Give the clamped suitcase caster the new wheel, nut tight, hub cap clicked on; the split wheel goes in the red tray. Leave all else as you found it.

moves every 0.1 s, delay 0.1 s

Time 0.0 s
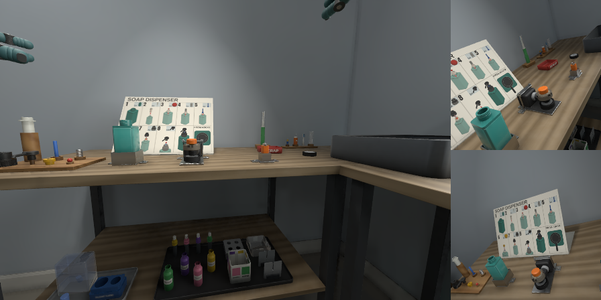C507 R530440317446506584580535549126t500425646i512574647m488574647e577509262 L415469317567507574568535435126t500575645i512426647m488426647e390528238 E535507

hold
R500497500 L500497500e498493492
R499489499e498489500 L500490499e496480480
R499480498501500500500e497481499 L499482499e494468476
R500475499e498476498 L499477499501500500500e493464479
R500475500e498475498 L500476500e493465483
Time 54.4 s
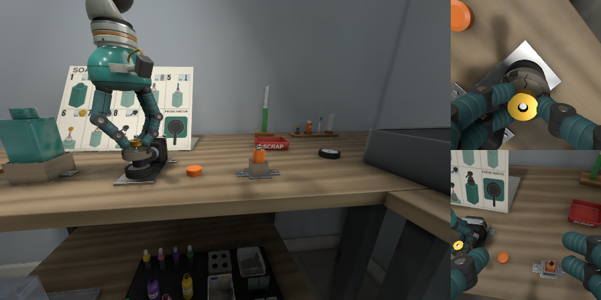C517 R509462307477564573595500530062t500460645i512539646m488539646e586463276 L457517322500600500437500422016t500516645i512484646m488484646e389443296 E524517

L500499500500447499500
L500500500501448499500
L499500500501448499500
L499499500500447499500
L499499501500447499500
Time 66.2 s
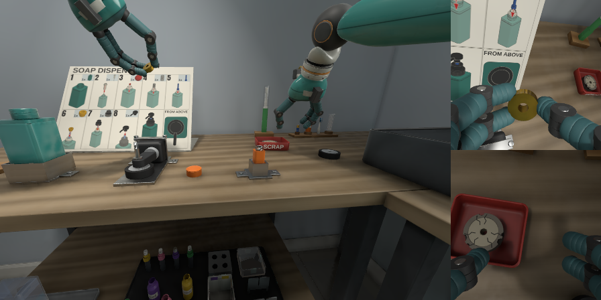C517 R551515371501582557599491511062t500460645i512539646m488539646e588477275 L455480351537568563592466483016t500516645i512484646m488484646e371456277 E524517

R522502481505517497500e519501490
R521502481505517497500
R520503480505516497500
R518504480506516498500
R517504481507515498500
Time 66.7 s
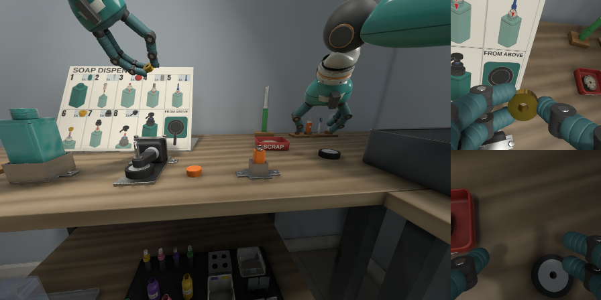C517 R563516360523576561597486480062t500460645i512539646m488539646e598479269 L455480351537568563592466483016t500516645i512484646m488484646e371456277 E524517

R514505483507514497500
R511506486506513497500
R508505490505510498500e500514497
R505503493503507499500e499514498
R502502496
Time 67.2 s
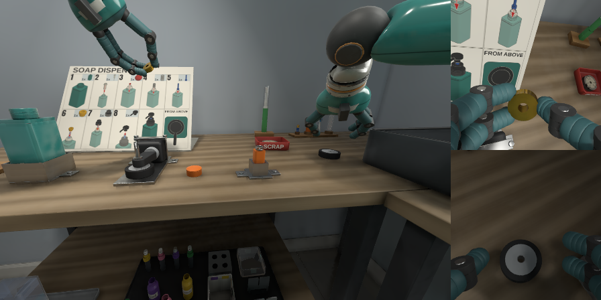C517 R570518353540567562589487457062t500460645i512539646m488539646e601484265 L455480351537568563592466484016t500516645i512484646m488484646e371456277 E524517

R500500499501501500500
hold
hold
R500508504499500499500e495510500
R500516508e490519501
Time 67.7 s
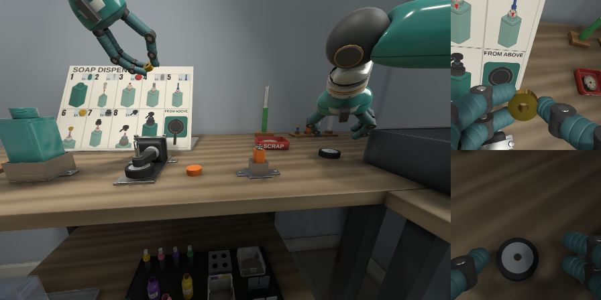C517 R570518352541567562588487455062t500460645i512539646m488539646e601486265 L455479351537568563592466483016t500516645i512484646m488484646e371456278 E524517

R500519509e490522499
R501517507e491521498
R501515505e493518497 Li500512496m500516493
R501513503e495514497
R501512502e496512497
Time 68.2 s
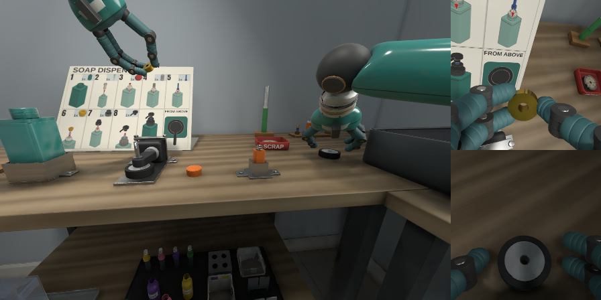C517 R571528356542567561588487455062t500460645i512539646m488539646e596496265 L455480351537568563592466484016t500516645i512484646m488484646e371456278 E524517

R501511501e497511497
R501507501
hold
hold
Rt500504500i500496500m500496500
Rt500512500i500488500m500488500
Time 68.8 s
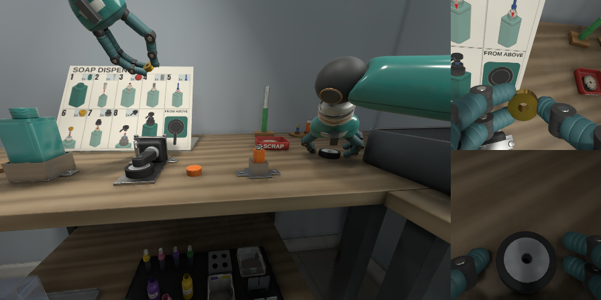C517 R571531357542567562588487455062t500460645i512539646m488539646e595501264 L455479351537568563592466483016t500516645i512484646m488484646e371456278 E524517

Ri500488500
Rt500504500i500497500m500497500
Rt500504499i500498499m500497499
Rt500510497i500495498m500492498
Rt500516496i500489497m500487497
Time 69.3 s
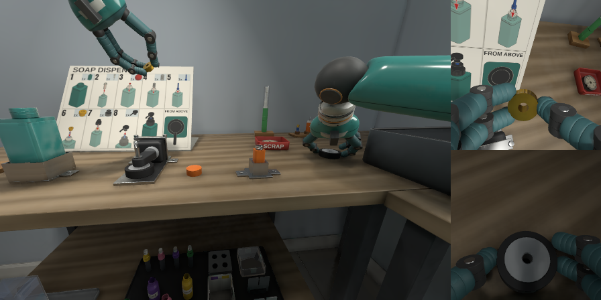C517 R571531357542567562588487455045t500469645i512529646m488532646e595501264 L455480351537568563592466484016t500516645i512484646m488484646e371456278 E524517

Rt500514496i500491498
Rt500514497i500492499m500483497
Rm500481497
Rt500513497m500480496
Rt500513497i500497500m500479496
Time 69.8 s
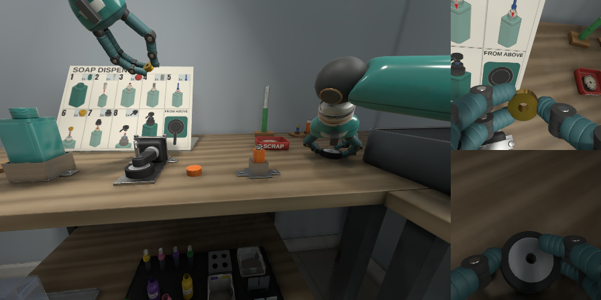C517 R571531357542567562588487455036t500473645i512517644m488533647e595501264 L455480351537568563592466484016t500516645i512484646m488484646e371456278 E524517

hold
R500499500
R499491500
R498483500500499500500
R492482498499496500500
R483485495498493500500
R471486493497489501500
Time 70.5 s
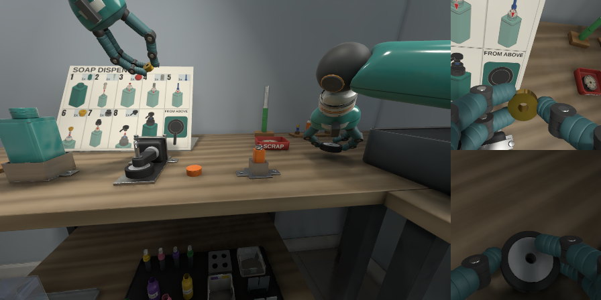C517 R569526356540567562589486457035t500473645i512515644m488533647e595498265 L455480351537568563592466484016t500516645i512484646m488484646e371456278 E524517

R462487491496485502500e497493504
R456488489496484501500e495493506
R452488487496483501500e491495508
R450490487497484501500e489497508
R450489487498484501500e487496509
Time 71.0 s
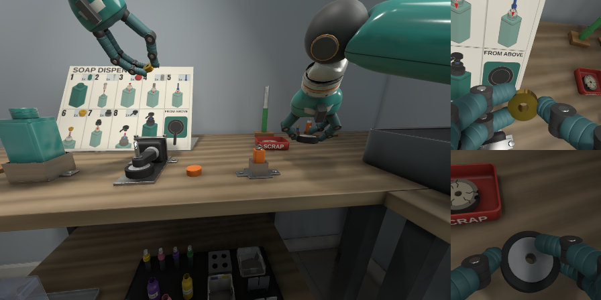C517 R548519351522572566598486483035t500473645i512515644m488533647e593496267 L455480351537568563592466484016t500516645i512484646m488484646e371456278 E524517

R450491486498485501500e485497509
R450492486498485501500e483497509
R450492486499485501500e482497509
R450492486499485501500e481498508
R450494485500485502500e479499508
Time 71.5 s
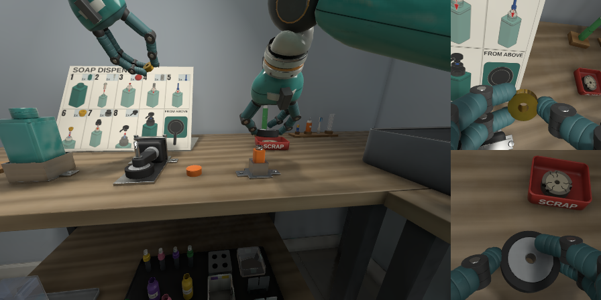C517 R521514343502574567598487512035t500473645i512515644m488533647e584494272 L455480351537568563592466484016t500516645i512484646m488484646e371456278 E524517

R450493485501485502500e479498508
R450495485501485501500e478498508
R450495485501485501500e477498507
R450496485501485501500e477499505
R451497485502484501500e477499504
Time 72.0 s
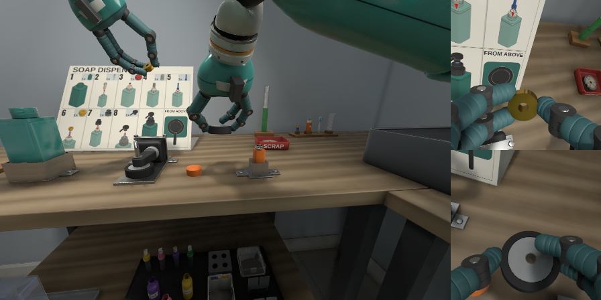C517 R493511334481573565591489539035t500473645i512515644m488533647e572493277 L455479351537568563592466484016t500516645i512484646m488484646e371456278 E524517

R451498484503483502500e478500504
R452499485503483502500e480501503
R456500486504484502500e482501501
R462501487504485502500m500479495e486502500
R473502490503488502500e491503500
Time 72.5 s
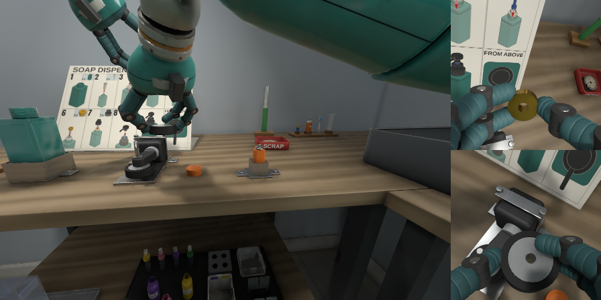C517 R466510325460569560576488564035t500473645i512515644m488533647e560492278 L455479351537568563592466484016t500516645i512484646m488484646e371456278 E524517

R482501494502492502500
R491500497502496501500
hold
hold
R500500500
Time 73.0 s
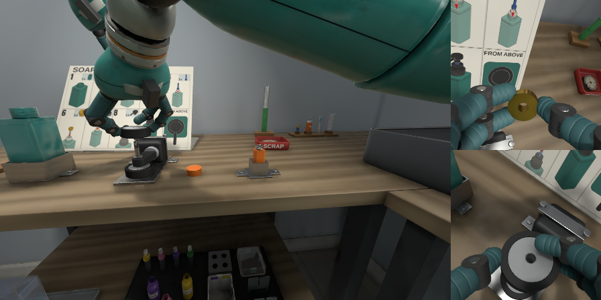C517 R457510322451566557567486573035t500473645i512515644m488533647e557493278 L455479351537568563592466484016t500516645i512484646m488484646e371456278 E524517

hold
R499502499500500499500
R499503499500500497500
R498504498500500497500
R498504498500500497500
R499504499
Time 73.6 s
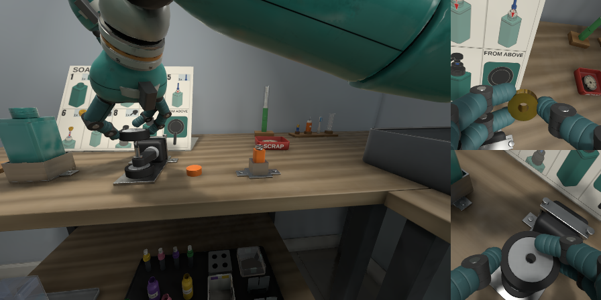C517 R457511322453567557567484573035t500473645i512515644m488533647e556493278 L455479351537568563592466484016t500516645i512484646m488484646e371456278 E524517

R500505500
R501506500
R501506500
R500506500
R500506500
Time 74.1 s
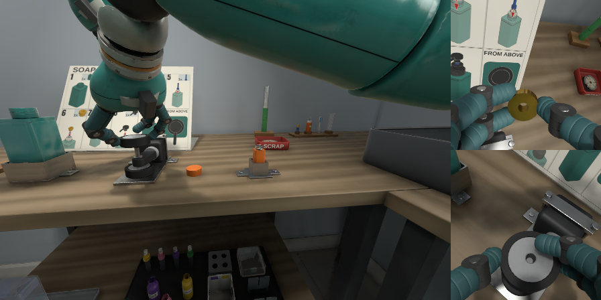C517 R457515321454568557566483573035t500473645i512515644m488533647e555494278 L455479351537568563592466484016t500516645i512484646m488484646e371456278 E524517

R500505500
R500505500
R500506500
R500506500
R500506500
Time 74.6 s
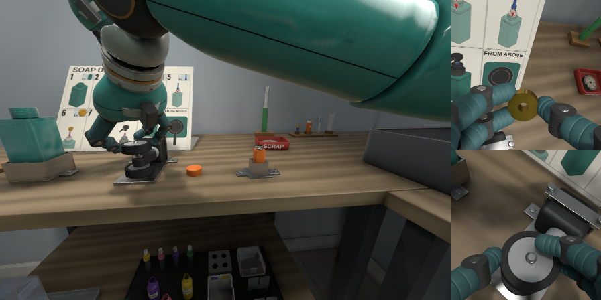C517 R457518321454568557566483573035t500473645i512515644m488533647e555496277 L455479351537568563592466484016t500516645i512484646m488484646e371456278 E524517

R500506499
R500505499
R500505500
hold
hold
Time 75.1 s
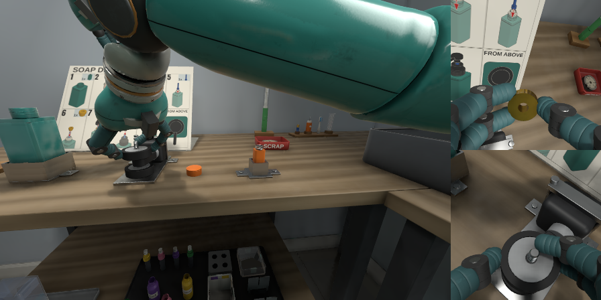C517 R456520321454568557566483573035t500473645i512515644m488533647e556498277 L455479351537568563592466484016t500516645i512484646m488484646e371456278 E524517

R500502500t500510498m500483496
Rt500503499m500494499
Rt500499500i500501500m500501500
Rt500498500i500502500m500502500
Rt500497500i500504500m500503500
Rt500496500i500505500m500504500
Rt500490500i500519502m500508500
Rt500492500i500520502m500505499
Ri500516502m500501499
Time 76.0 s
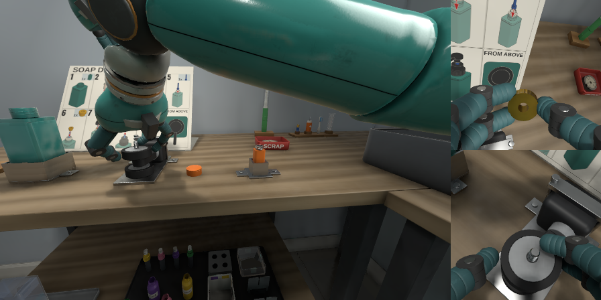C517 R456521321454568557566483573044t500468645i512519644m488538647e556498276 L455479351537568563592466484016t500516645i512484646m488484646e371456278 E524517

Ri500507501m500497499
hold
hold
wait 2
R500498500e501495502
R500490500
